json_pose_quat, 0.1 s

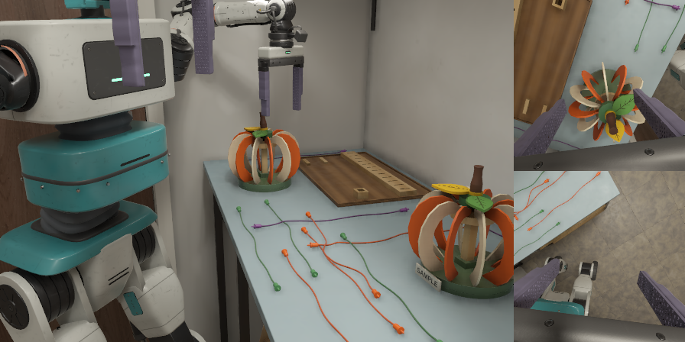R 397 -191 404, 0 0 -100, 0 -100 0, 128. L 215 501 228, 0 0 -100, -34 -94 0, 110. Base. Camera 770 -661 459, -46 84 -30, 88 47 -2
{"right": {"position": [0.397, -0.191, 0.404], "rotation": [0.000, 1.000, 0.000, 0.000], "gripper": 0.128}, "left": {"position": [0.215, 0.501, 0.228], "rotation": [0.002, 0.985, -0.172, 0.000], "gripper": 0.110}, "base": [0.000, 0.000, 0.000]}

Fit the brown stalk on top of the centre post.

{"done": true}
